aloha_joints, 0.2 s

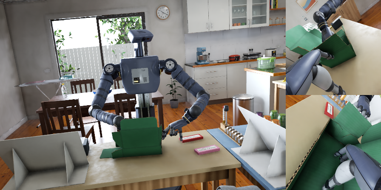R joints 34 22 -52 83 67 -63 -50, 484 -23 14, 2 1 -100, 7 100 2, 65, tips 13 -9 124, 14 97 126, 7 45 63, -10 43 56, -22 42 51. L joints 21 43 -31 92 94 -64 -68, 475 187 68, 5 -25 -97, -18 95 -26, 96, tips 15 11 123, 23 -101 126, 6 -109 124, -10 -40 66, -22 -39 59. Torso joints 750. Base. Camera 1851 113 659, -98 -6 -21, -4 99 -9
[0.358, 0.758, -0.538, 1.598, 1.638, -1.111, -1.192, 1.00, 0.015, 0.011, 0.123, 0.023, -0.101, 0.126, 0.006, -0.109, 0.124, -0.010, -0.040, 0.066, -0.022, -0.039, 0.059, 0.602, 0.384, -0.915, 1.445, 1.172, -1.102, -0.874, 0.68, 0.013, -0.009, 0.124, 0.014, 0.097, 0.126, 0.007, 0.045, 0.063, -0.010, 0.043, 0.056, -0.022, 0.042, 0.051, 0.750, 0.000, 0.000, 0.000]

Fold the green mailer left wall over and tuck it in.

[0.363, 0.792, -0.535, 1.602, 1.635, -1.134, -1.184, 0.79, 0.015, -0.005, 0.124, 0.023, -0.092, 0.126, 0.006, -0.095, 0.125, -0.010, -0.040, 0.065, -0.021, -0.039, 0.059, 0.590, 0.373, -0.924, 1.398, 1.176, -1.091, -0.906, 0.52, 0.015, 0.002, 0.127, 0.015, 0.091, 0.127, 0.007, 0.045, 0.063, -0.010, 0.043, 0.056, -0.021, 0.042, 0.051, 0.749, 0.000, 0.000, 0.000]
